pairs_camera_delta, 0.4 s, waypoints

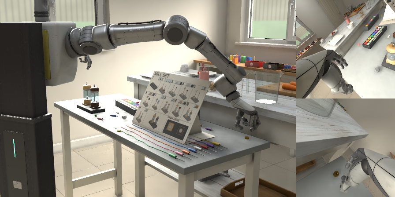R 439 141 1600, -1 98 20, 84 11 -53, 15, tips 16 28 122, 18 73 123, 7 47 80, -11 43 71. L -439 -205 2369, 0 98 19, -99 3 -15, 61, tips 12 -12 134, 25 -89 135, 7 -89 135, -11 -44 71. Base. Camera 529, 0 -98 -22

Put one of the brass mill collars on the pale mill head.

R: position x=+6 y=+33 z=+20 rotation rx=+0.0 ry=+0.0 rz=+0.0 grip=+1 thumb thumb_x=+0 thumb_y=+0 thumb_z=+0 index index_x=-1 index_y=+1 index_z=+0 middle middle_x=+0 middle_y=+0 middle_z=+0 ring ring_x=+0 ring_y=+0 ring_z=+0 | L: thumb thumb_x=+0 thumb_y=+0 thumb_z=+0 middle middle_x=+0 middle_y=+0 middle_z=+0 ring ring_x=+0 ring_y=+0 ring_z=+0 | base forward=+0 left=+0 turn_left=+0.0
